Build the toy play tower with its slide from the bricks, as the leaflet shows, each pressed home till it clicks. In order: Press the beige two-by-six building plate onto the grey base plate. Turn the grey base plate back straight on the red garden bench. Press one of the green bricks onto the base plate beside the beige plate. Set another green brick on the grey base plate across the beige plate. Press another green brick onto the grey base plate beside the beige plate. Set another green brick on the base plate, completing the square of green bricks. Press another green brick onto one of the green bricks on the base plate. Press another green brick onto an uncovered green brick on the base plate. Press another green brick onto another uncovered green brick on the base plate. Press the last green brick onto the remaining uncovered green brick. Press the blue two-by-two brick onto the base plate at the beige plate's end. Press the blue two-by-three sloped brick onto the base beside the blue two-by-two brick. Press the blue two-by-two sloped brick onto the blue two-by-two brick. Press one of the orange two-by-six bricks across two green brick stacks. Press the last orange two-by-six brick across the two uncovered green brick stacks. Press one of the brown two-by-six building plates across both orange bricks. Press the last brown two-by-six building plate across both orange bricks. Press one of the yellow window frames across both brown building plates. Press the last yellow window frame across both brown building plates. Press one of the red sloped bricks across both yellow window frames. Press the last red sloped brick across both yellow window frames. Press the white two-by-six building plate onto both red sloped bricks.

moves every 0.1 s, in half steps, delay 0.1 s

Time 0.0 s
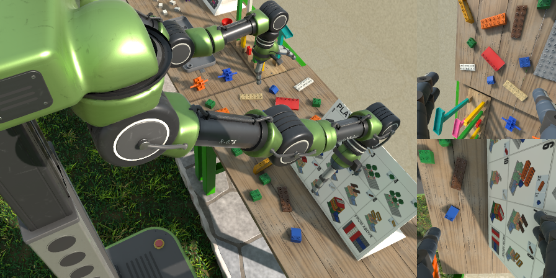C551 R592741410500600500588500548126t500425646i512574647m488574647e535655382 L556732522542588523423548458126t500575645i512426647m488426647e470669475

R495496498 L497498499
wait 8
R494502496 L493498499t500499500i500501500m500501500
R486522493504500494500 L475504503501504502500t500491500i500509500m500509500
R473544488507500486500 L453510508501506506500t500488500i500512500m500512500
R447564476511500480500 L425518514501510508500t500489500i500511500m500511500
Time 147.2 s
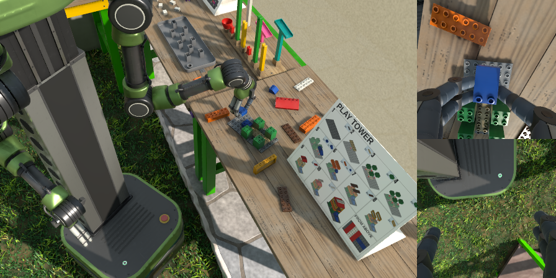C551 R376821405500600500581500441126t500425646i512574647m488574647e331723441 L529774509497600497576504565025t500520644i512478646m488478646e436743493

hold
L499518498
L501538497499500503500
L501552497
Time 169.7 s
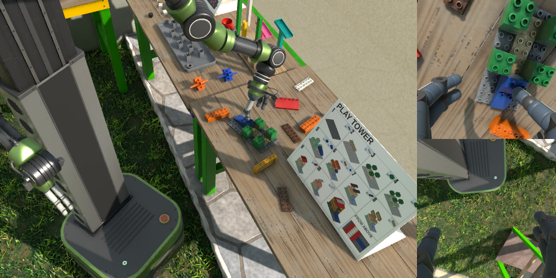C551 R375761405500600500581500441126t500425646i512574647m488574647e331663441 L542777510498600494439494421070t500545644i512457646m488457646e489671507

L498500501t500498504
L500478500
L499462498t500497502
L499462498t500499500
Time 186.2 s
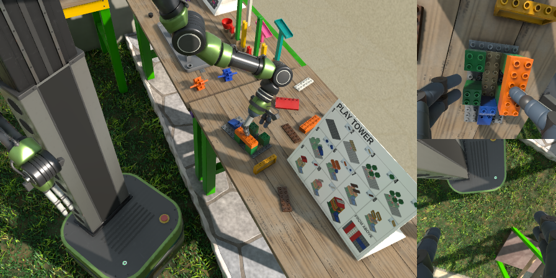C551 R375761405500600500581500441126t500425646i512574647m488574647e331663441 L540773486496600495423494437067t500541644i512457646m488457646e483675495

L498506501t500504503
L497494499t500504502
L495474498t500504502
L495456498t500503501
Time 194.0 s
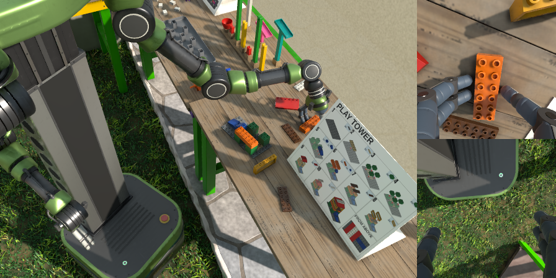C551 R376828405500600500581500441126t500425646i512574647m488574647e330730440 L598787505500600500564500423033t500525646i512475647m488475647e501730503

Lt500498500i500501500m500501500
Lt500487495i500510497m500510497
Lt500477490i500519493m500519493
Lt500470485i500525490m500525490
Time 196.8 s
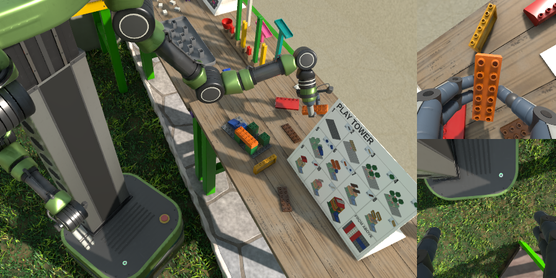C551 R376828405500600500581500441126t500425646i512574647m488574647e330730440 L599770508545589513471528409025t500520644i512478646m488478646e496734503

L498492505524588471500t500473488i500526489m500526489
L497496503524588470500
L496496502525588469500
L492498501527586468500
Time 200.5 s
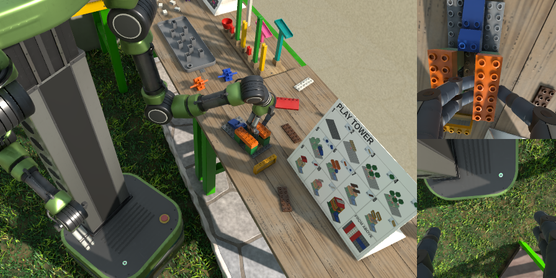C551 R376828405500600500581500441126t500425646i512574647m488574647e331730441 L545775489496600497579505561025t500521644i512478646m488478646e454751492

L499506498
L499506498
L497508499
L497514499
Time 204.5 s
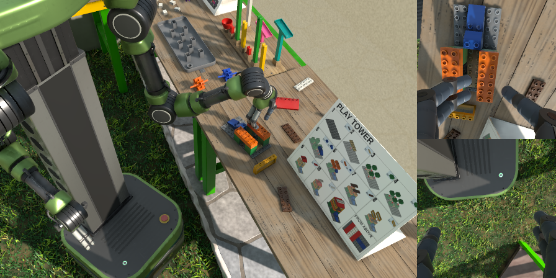C551 R376828405500600500581500441126t500425646i512574647m488574647e331730441 L545766489497600497579504561049t500533646i512468648m488468648e457750491

Lt500536499i500467499m500463498
Lt500523497i500475496m500473496
Lt500513497i500485497
hold
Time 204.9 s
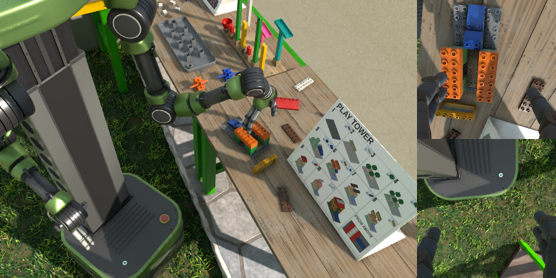C551 R376828405500600500581500441126t500425646i512574647m488574647e331730441 L545766489497600497579504561124t500571647i512431648m488429647e457750491

Lt500503499m500498500
L503498501t500496500i500504500m500505500
L520498504502504499500t500488500i500512500m500513500
L544498509502506499500t500488500
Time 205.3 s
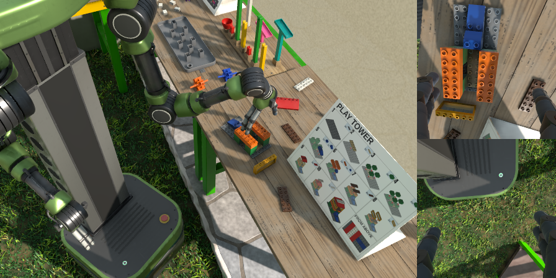C551 R376828405500600500581500441126t500425646i512574647m488574647e331730441 L545766489497600497579504561126t500572646i512429647m488430647e458750491

L569500513501510497500t500489499i500510499m500511499
L591502518501514497500t500489500i500510500m500511500
L610510520503518497500t500489500i500511500m500512500
L617518522503518497500t500494500i500510500m500506500
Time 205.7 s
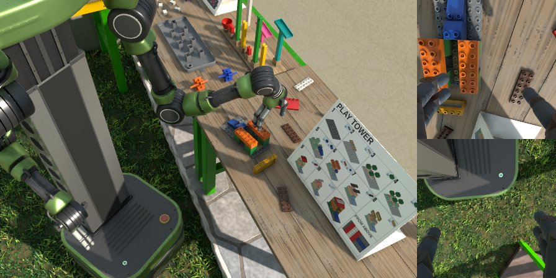C551 R376828405500600500581500441126t500425646i512574647m488574647e331730441 L558766491498600498583503555096t500557646i512443647m488445646e470747491

L603532519502516495500t500496500i500504500m500505500
L579544515502514495500t500500499i500499500m500501500
L546546510502510495500t500492500i500504500m500507500
L521540504501508497500t500497500i500503500m500501500
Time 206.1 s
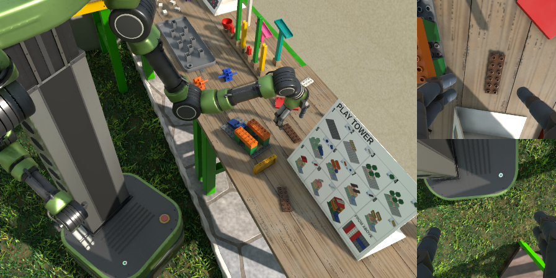C551 R376828405500600500581500441126t500425646i512574647m488574647e331730441 L576772494499600500588501547085t500552645i512449647m488451646e480744491

L506526499t500492500i500506500m500506500
L500512500t500501500i500501500m500498500
Li500499500
hold
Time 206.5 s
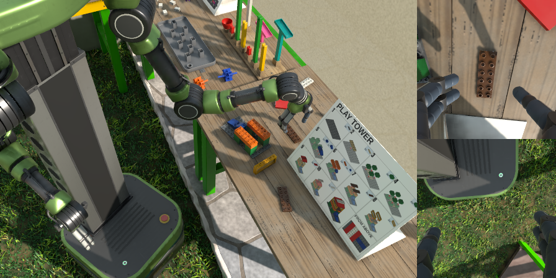C551 R376828405500600500581500441126t500425646i512574647m488574647e331730441 L578777494500600500590500544076t500547645i512453647m488454647e479744491

Lm500499500
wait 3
L497496499
hold
hold
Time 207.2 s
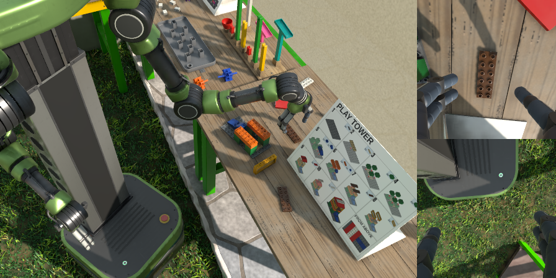C551 R376828405500600500581500441126t500425646i512574647m488574647e331730441 L578777494500600500590500544080t500549646i512452647m488452647e479744491

hold
L498528501t500496499i500504500m500504499
L496556502t500488489i500511490m500512489
L496570500t500488487i500511489m500513487
L497560499t500488487i500512486m500512487
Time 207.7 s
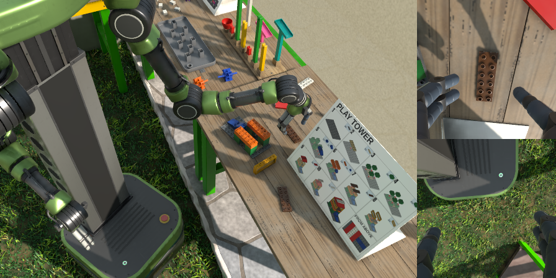C551 R376828405500600500581500441126t500425646i512574647m488574647e331730441 L578783494500600500590500544063t500541640i512460642m488461641e478745491

L497540499t500489492i500511491m500511492
L498522501t500489496i500511495m500511497
Lt500490498i500510498m500509499
L500502500t500487499i500513499m500512499
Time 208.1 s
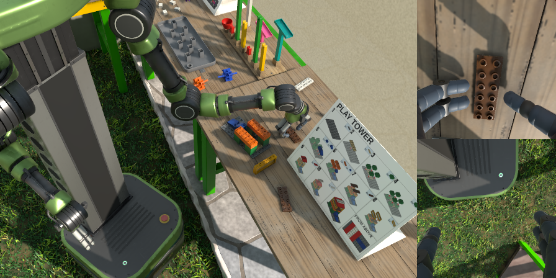C551 R376828405500600500581500441126t500425646i512574647m488574647e331730441 L578790494500600500590500544036t500527630i512474631m488475631e477745491

Lt500488500i500512500m500512500
Lt500496500i500503500m500502500
L497498499t500495496i500505497m500503498
Lt500487490i500511493m500508494
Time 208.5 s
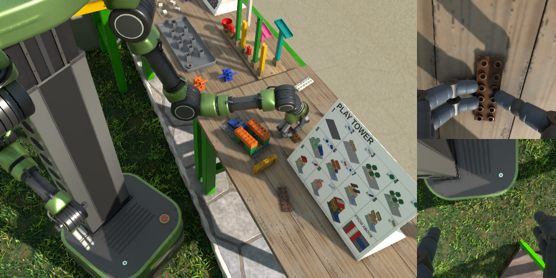C551 R376828405500600500581500441126t500425646i512574647m488574647e331730441 L578790494500600500590500544020t500519630i512481632m488483631e477745491

Lt500481486i500516491m500514492
Li500516491
Li500517491
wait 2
L498494501
L498488501
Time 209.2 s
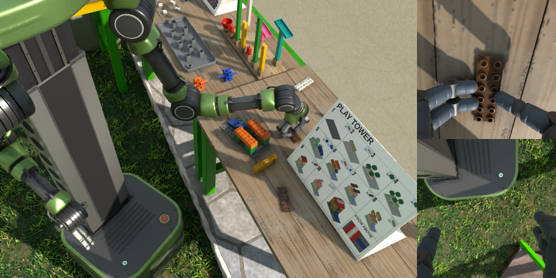C551 R376828405500600500581500441126t500425646i512574647m488574647e331730441 L578790494500600500590500544020t500519629i512481631m488483630e476745491

L498478501
L500470500499498498500
L503468501494488501500
L506472504486474502500
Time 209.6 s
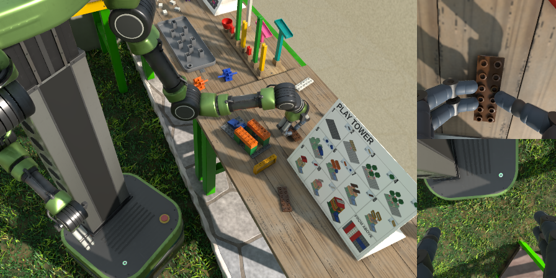C551 R376828405500600500581500441126t500425646i512574647m488574647e331730441 L578787494500600499589500545020t500519629i512481631m488483630e477745491

L510470508478456505500
L515466513470442507500
L520458515464428508500
L520456515462420508500
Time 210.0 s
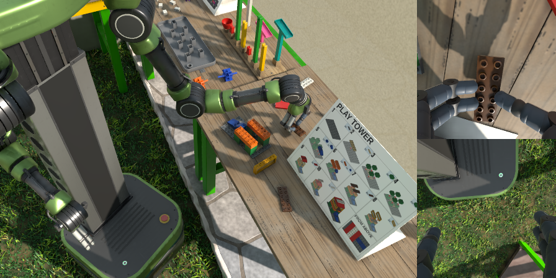C551 R376828405500600500581500441126t500425646i512574647m488574647e331730441 L580781496499599484573511568020t500519629i512481631m488483630e485742493

L522456514460418509500
L521458512458418508500
L523462512458416508500
L523468512458416508500
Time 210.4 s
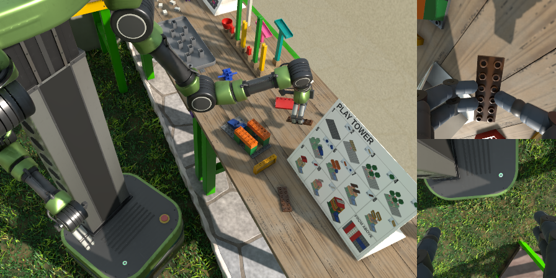C551 R376828405500600500581500441126t500425646i512574647m488574647e331730441 L585774497508592461530535589020t500519629i512481631m488483630e492737498

L525474511458416508500
L526480510457418506500
L526488510456418505500i500518490m500514494
L529492511456416505500
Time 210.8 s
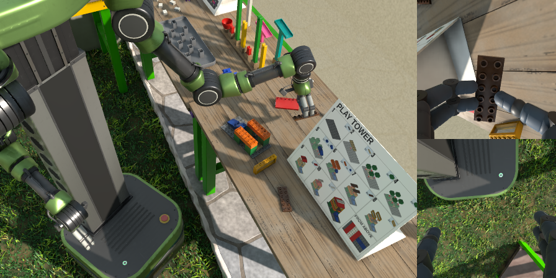C551 R376828405500600500581500441126t500425646i512574647m488574647e331730441 L590769499529580447482559579020t500519629i512481631m488483630e495735502

L530496508457416502500
L532498508460414503500
L531498506462414504500i500515491m500515492
L527496507463414506500
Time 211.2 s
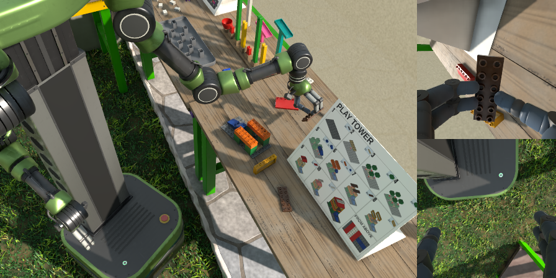C551 R376828405500600500581500441126t500425646i512574647m488574647e331730441 L597769500555567450447574541018t500518629i512483630m488483631e492737504

L520494506464414512500
L514492507464414518500
L502490505467414524500
L492490506467416528500
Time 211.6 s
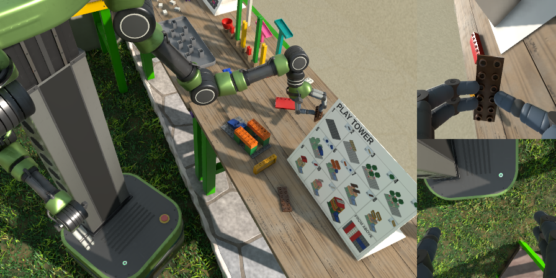C551 R376828405500600500581500441126t500425646i512574647m488574647e331730441 L601768502571564471431572491018t500518629i512483630m488483631e491738503

L479492503468418532500
L470494502470418536500
L461494500470418536500
L453496497470418536500
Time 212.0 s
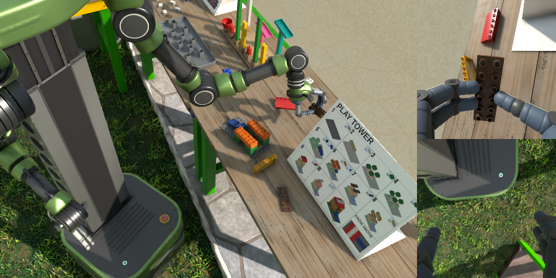C551 R376828405500600500581500441126t500425646i512574647m488574647e331730441 L598767503566575495436552443018t500518629i512483630m488483631e490738502

L447494493472416535500
L440492490472416535500
L431488483472416535500
L420482479473416537500
